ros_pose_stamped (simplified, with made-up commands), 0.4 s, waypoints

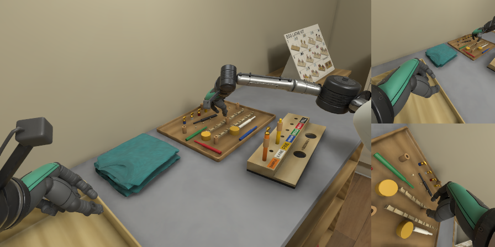R 741 -266 71, -9 -46 -88, 98 -19 0, 13, tips 15 27 125, 15 67 126, 7 43 74, -10 40 66, -21 39 60. L 613 341 193, -19 -54 -82, -94 35 -1, 11, tips 15 -28 125, 15 -65 125, 6 -44 74, -10 -40 66, -22 -39 60. Base. Camera 292 454 489, 58 -66 -48, -77 -63 -7
right_pose: {position: {x: 0.7412, y: -0.2660, z: 0.0705}, orientation: {x: 0.747, y: 0.619, z: -0.186, w: 0.151}}
right_gripper: {position: 0.0133}
right_thumb: {thumb_x: 0.0154, thumb_y: 0.0266, thumb_z: 0.1246}
right_index: {index_x: 0.0152, index_y: 0.0666, index_z: 0.1255}
right_middle: {middle_x: 0.0066, middle_y: 0.0432, middle_z: 0.0737}
right_ring: {ring_x: -0.0100, ring_y: 0.0404, ring_z: 0.0658}
right_little: {little_x: -0.0215, little_y: 0.0393, little_z: 0.0596}
left_pose: {position: {x: 0.6129, y: 0.3411, z: 0.1934}, orientation: {x: 0.544, y: -0.784, z: 0.174, w: 0.243}}
left_gripper: {position: 0.0111}
left_thumb: {thumb_x: 0.0154, thumb_y: -0.0282, thumb_z: 0.1247}
left_index: {index_x: 0.0151, index_y: -0.0650, index_z: 0.1251}
left_middle: {middle_x: 0.0063, middle_y: -0.0436, middle_z: 0.0742}
left_ring: {ring_x: -0.0099, ring_y: -0.0402, ring_z: 0.0658}
left_little: {little_x: -0.0216, little_y: -0.0391, little_z: 0.0597}
base: {forward: 0.0000, left: 0.0000, turn_left: 0.000}

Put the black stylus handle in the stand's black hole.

right_pose: {position: {x: 0.7431, y: -0.2645, z: 0.0690}, orientation: {x: 0.747, y: 0.620, z: -0.188, w: 0.151}}
right_gripper: {position: 0.0138}
right_thumb: {thumb_x: 0.0156, thumb_y: 0.0266, thumb_z: 0.1246}
right_index: {index_x: 0.0150, index_y: 0.0664, index_z: 0.1255}
right_middle: {middle_x: 0.0066, middle_y: 0.0433, middle_z: 0.0740}
right_ring: {ring_x: -0.0101, ring_y: 0.0412, ring_z: 0.0659}
right_little: {little_x: -0.0213, little_y: 0.0393, little_z: 0.0598}
left_pose: {position: {x: 0.6143, y: 0.3430, z: 0.1910}, orientation: {x: 0.544, y: -0.783, z: 0.174, w: 0.245}}
left_gripper: {position: 0.0109}
left_thumb: {thumb_x: 0.0155, thumb_y: -0.0280, thumb_z: 0.1249}
left_index: {index_x: 0.0154, index_y: -0.0652, index_z: 0.1258}
left_middle: {middle_x: 0.0066, middle_y: -0.0433, middle_z: 0.0750}
left_ring: {ring_x: -0.0103, ring_y: -0.0404, ring_z: 0.0659}
left_little: {little_x: -0.0216, little_y: -0.0392, little_z: 0.0604}
base: {forward: 0.0404, left: 0.0323, turn_left: -0.046}
